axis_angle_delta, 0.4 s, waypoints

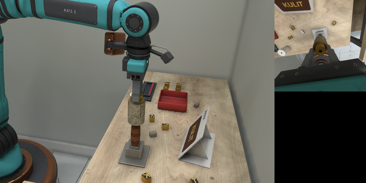R 636 -335 240, 0 0 -100, -32 -95 0, 42. Camera 510 -1026 614, 16 87 -46, 99 -16 3

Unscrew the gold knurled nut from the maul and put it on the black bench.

position: -0.1 0.0 0.1; rotation: 0.00 0.00 1.00 15.7; gripper: 0.5
